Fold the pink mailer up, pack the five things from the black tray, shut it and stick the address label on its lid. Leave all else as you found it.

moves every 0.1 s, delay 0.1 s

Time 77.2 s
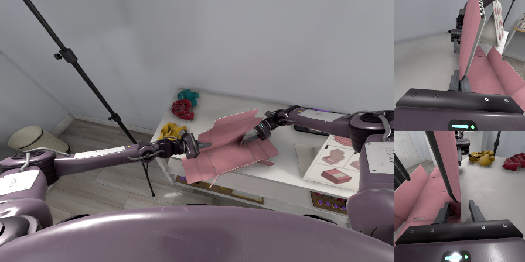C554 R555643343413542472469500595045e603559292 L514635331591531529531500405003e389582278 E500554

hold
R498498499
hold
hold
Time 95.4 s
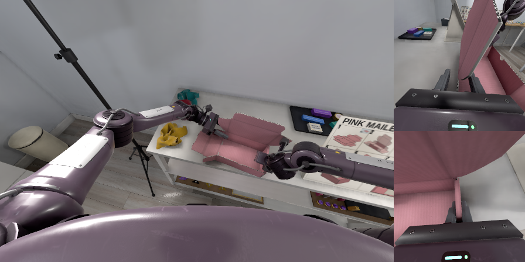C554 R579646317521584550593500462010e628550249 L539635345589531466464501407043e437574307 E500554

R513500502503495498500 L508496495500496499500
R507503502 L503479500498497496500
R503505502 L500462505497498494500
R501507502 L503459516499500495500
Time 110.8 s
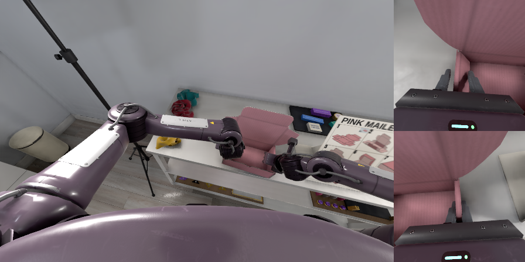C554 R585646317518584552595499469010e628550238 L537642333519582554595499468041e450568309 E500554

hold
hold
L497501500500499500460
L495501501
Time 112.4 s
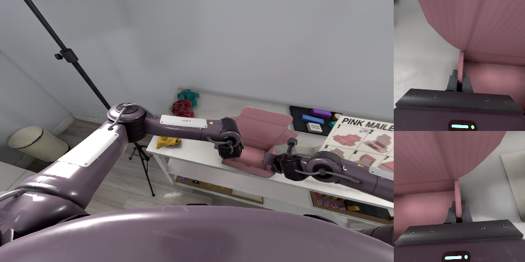C554 R585646317518583552595500469010e628550238 L535643334518582555595500469009e450568309 E500554

L501511499
L501516499
L500520499499500500507
hold
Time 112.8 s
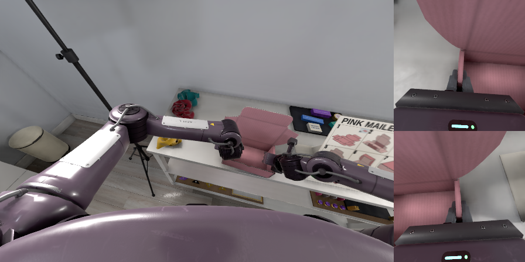C554 R586646318518583552595499469010e629550239 L536645334518582555595501468010e451568309 E500554

L500511500
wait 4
R500501501502499499540
R499501501502499499540
R499500501502499498540
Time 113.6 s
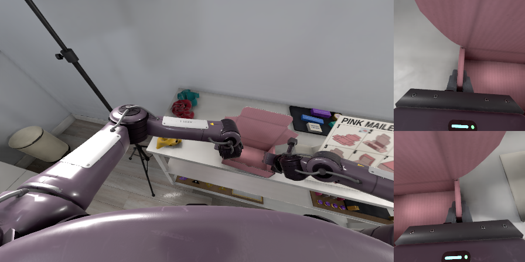C554 R586646318518583552595500469010e629550239 L536646334517583552595500468010e451569309 E500554

R499499500502499498540
R499499501502499499540 L501508500e494516495
R499500501502500500540 Le488531490
R499500501501500499540 Le487537486
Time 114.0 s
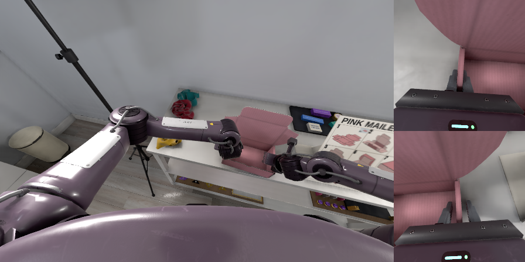C554 R585646318518583553595499469039e628550239 L535646334517584552595501468010e450572308 E500554

R499500500501500499540 L501507501e487538483
R499500501502500499540 Le488534482
R499500501502500500540 Le489530482
R499501501501500500530 Le489527482
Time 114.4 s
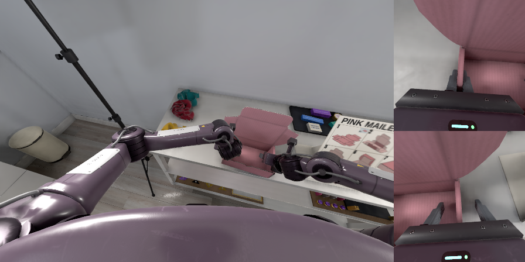C554 R585646318519583553595499469081e629550239 L535646334517584552595501467010e446587300 E500554

Le490523483
Le489527478
L501507501504498498500e488519482
Le488512488
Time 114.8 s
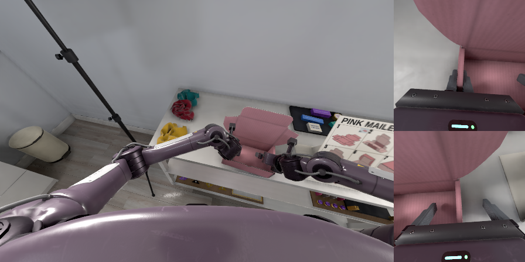C554 R585646318518583553595499469110e629550239 L536646334518584551594500467010e444602288 E500554

R500493501 L500504501e490506494
R500478501502500499500 L500500501e493500501
R500466502503500499500 L500498501
R501462501502499499500 L500498501
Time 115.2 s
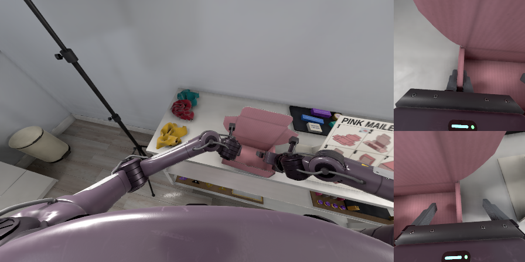C554 R585639318519582554595499469110e628549234 L535646334518584552595500468010e442606284 E500554

R506466504499496499500
R512475508496491499500
R515482511493488498500 L499500501502498500500
R514484513491486497500 L497500501502496500500
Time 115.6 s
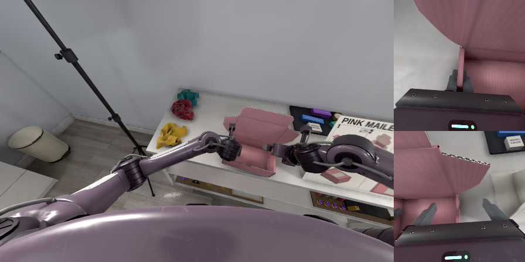C554 R588627320515583554597497476110e628548229 L535646334518583553595500468010e442605284 E500554

R510484517490482497500 L494500500502493499500
R506484521488479496500 L491500500502489499500
R505484522487477496500 L487501499502486499500
R504484522487477496500 L484501499501483500500
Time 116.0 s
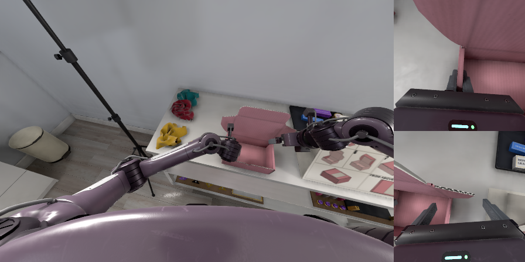C554 R593621327507590543600491504110e628548236 L533645334512583555597500477010e442606283 E500554

R504484521487477496500 L481501498501480500500
R504484522486477496500e492490546 L481500498502479500500
R504484522487477496500e488485547 L481501498502479500500
R504485521487478496500e484474545 L482501498502480500500
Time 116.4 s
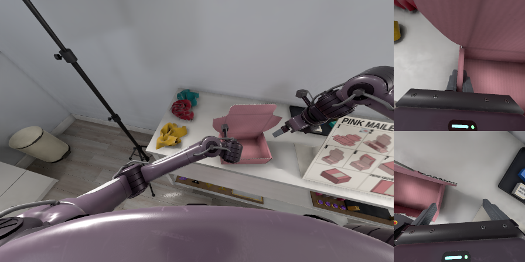C554 R595614337499597525591490541110e626545254 L526646333497583556600500506010e443609279 E500554

R504486519488479496500e479465543 L483501498502482500500
R505484519489480496500e474463541 L484501499502485501500
R505487515491483496500e474469534 L486501499502487501500
R503492507495491498500 L490501499502491501500
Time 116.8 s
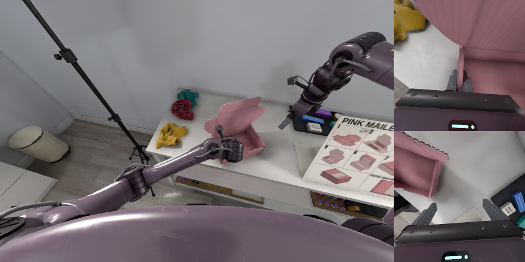C554 R598608346499600506572496569110e617531272 L519646332482583553595500532010e445610277 E500554

L494500500502495501500
R500500498 L497500500502498501500
hold
hold
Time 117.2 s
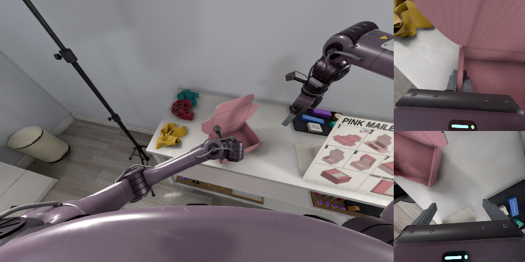C554 R599606348501600501566499575110e614527276 L517645332477583551592500540010e445610277 E500554

hold
L498500501502499500531
hold
L498499501
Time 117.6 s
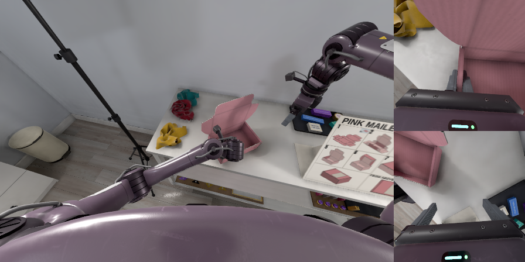C554 R599606348501600501566499575110e614527276 L517645332477583551592500540010e445610277 E500554

L498496501
L499483501
L499469499
L498462497501501499500
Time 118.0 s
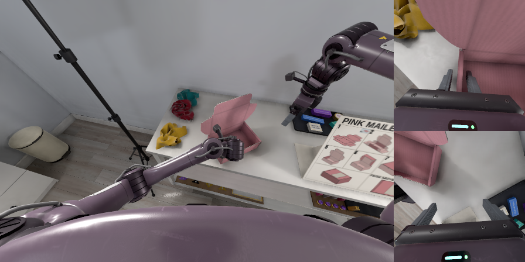C554 R599606348501600501566499575110e614527276 L517641332477582552591500541041e446610276 E500554

L494462495502502496500
L486472490504508484500
L478483484507513473500
L476488482508514472500
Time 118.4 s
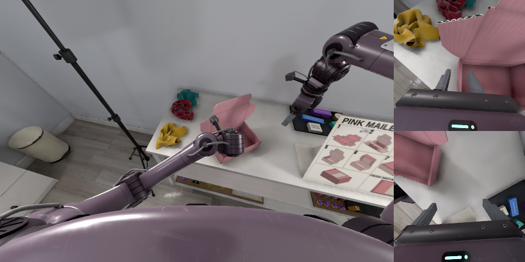C554 R599606348501600501566499575110e613527276 L512627329496582557593483532041e432615267 E500554

L480489484507512476500
L484491486506511479500
L484490487505512479500e424465490
L479487488505514477500e419451482
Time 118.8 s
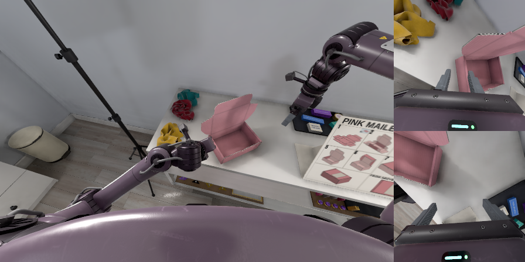C554 R599606348501600501566498575110e614527276 L506623323531572562586451514041e411612259 E500554

L476484490503515478500e431448476
L478484494499515490500e459454500
L481487499494514504500e483465528
L481490502491513511500
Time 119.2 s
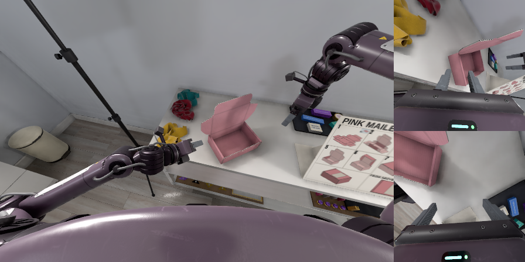C554 R599606348501600501566498575110e615527276 L497617319561558554571430495041e383591254 E500554

L479490503490513512500
L476488505490514512500
L474485507490515514500
L474483508489516514500e514477541
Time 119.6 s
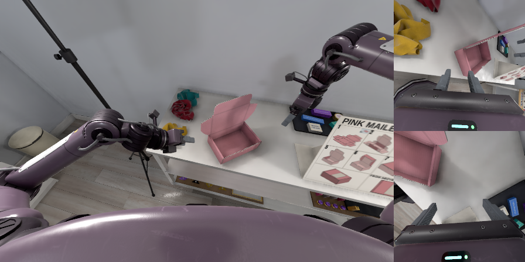C554 R599606348501600501566499575110e614527276 L487612320559574532580441488041e382581268 E500554

L471484511489515514500e507463536
L466487518491512513500e498448526
L461490524493508511500e494446514
L455497531498499506500e489456498
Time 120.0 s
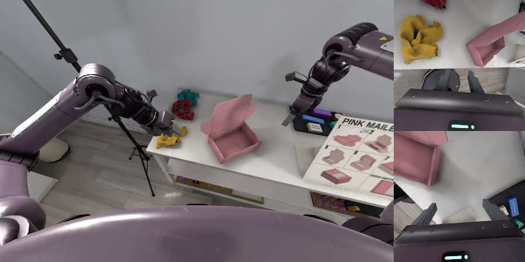C554 R599606348501600501566499575110e614527276 L475606326547588508587456478041e383565281 E500554

L451505538503491503500e485468486
L449510541505487502500e487477484
L451511541505487501500e492488487
L459510535505490501500e496498493
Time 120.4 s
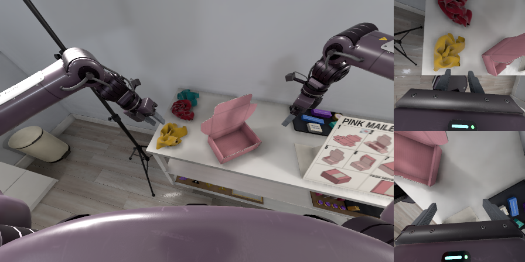C554 R599606348501600501566498575110e615527276 L454607342540591513591461486041e378550277 E500554

L470507526504492501500e498501499
L484504513
L496500503
hold
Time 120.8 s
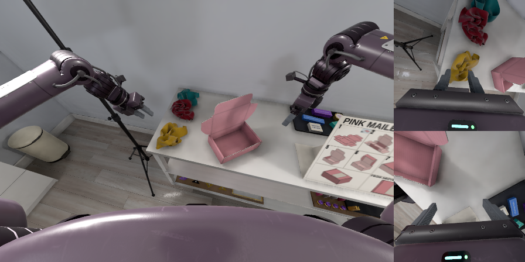C554 R599605348501600501566499575110e615527275 L441610353538590522593462496041e376548274 E500554

hold
L500500499
hold
L500500499
L501500499
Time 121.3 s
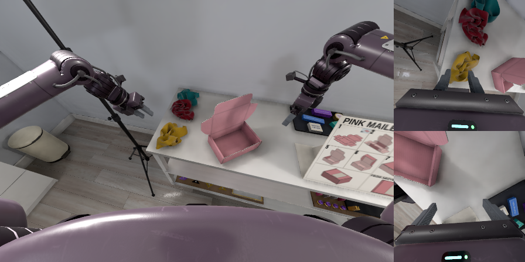C554 R599605348501600501566499575110e615527276 L441610353537590522593463495041e376548274 E500554

hold
hold
hold
B499498501
B497492506
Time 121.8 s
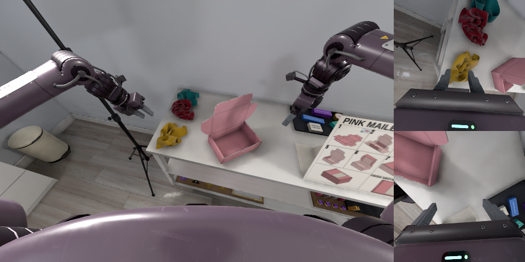C554 R599605348501600501566499575110e615527276 L441610353537590522593463495041e376548274 E500554

B495483512
B492473519
B489464524
B486457529
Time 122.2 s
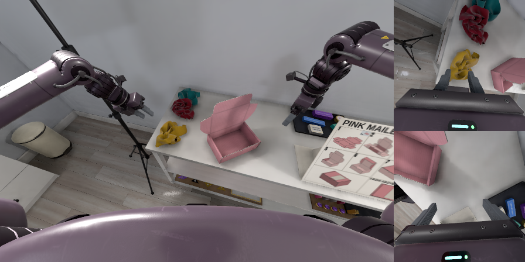C554 R600605348501600501566498575110e616527275 L441611353538590522592462495041e378548274 E500554

B485451534
B484445538
B483441541
B482438543
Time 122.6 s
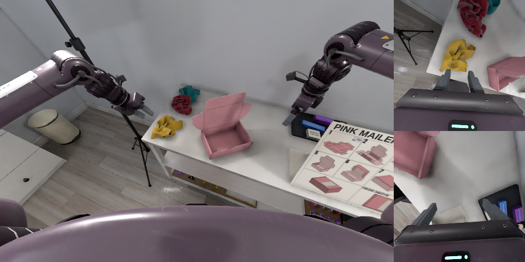C554 R599605348501600501566498575110e615527276 L441610353538590522593463495041e377548275 E500554

B481437545
B481436545
B481437543
B482440541
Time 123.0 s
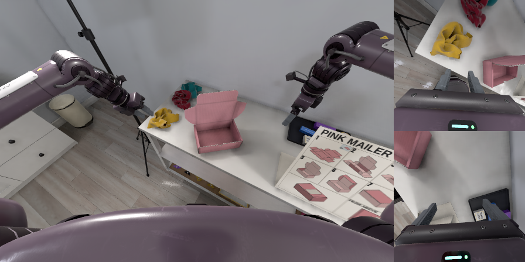C554 R599605348501600501566498575110e615527276 L441610354537590522593463495041e376548275 E500554

B484444539
B485449536
R498499500 B486455532
B488462527
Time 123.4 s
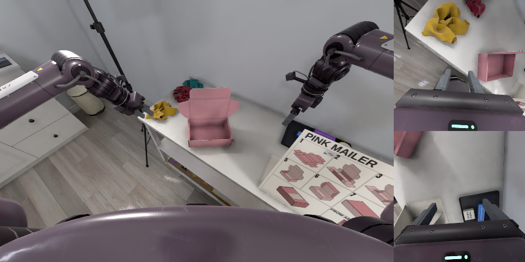C554 R599606348501600501566499575110e614527276 L441610354537590522593463495041e376548275 E500554

B491470521
B494480514
B496489508
hold
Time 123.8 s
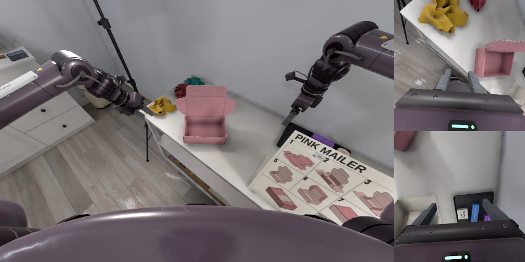C554 R599606348501600501566499575110e613527276 L440610354537590522593463495041e375548275 E500554

hold
hold
hold
hold
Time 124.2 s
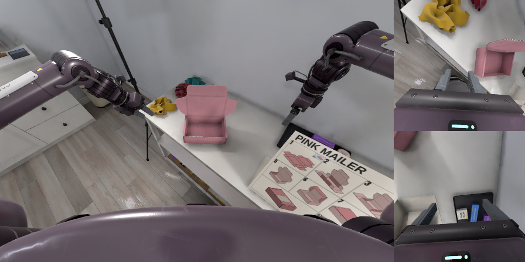C554 R599605348501600501566498575110e615527276 L441611353537590522593463496041e377548274 E500554

E494500
E473499
L499500499 E442497
R499499499 E412495
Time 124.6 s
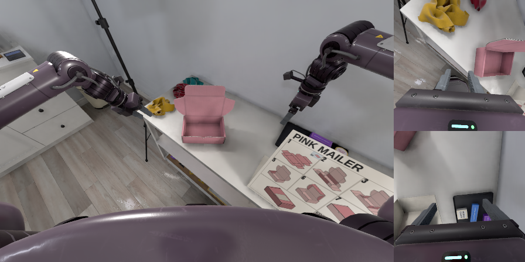C554 R592605354501600501562499579110e612527283 L434610350536590524593463501041e374548267 E497554

E397494
E403495
E428496
hold
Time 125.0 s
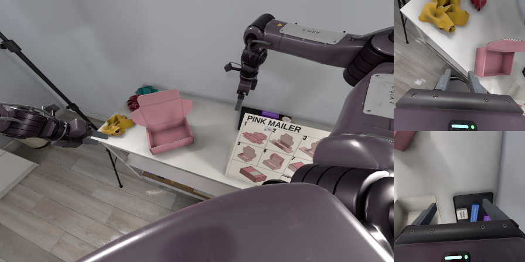C553 R542606379500600501529498596110e586527320 L396611318525590536586463535041e370549220 E475553

hold
hold
hold
hold
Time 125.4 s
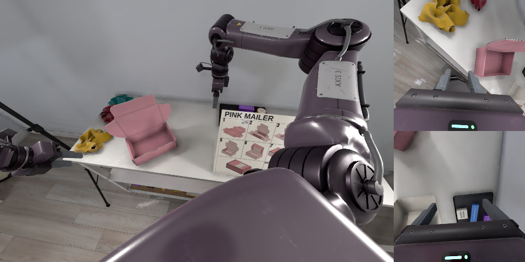C552 R521606384500600501516499599110e573528332 L385611303520590539580463546041e373549202 E467553

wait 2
R512507496500511501497e508500496
R525515494501524503500e522507491
R530518493502532504500e529515488
R530519493502535504500e528518487
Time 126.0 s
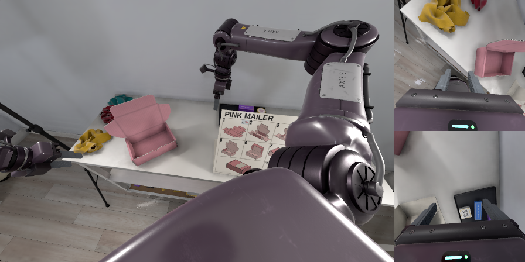C552 R528610383498600503539498592110e582531328 L385611303520590539580463546041e373549202 E467553

R527519494502536504500e528520485
R525518494503537504497
R525517495504537503500
R526517495504537503497
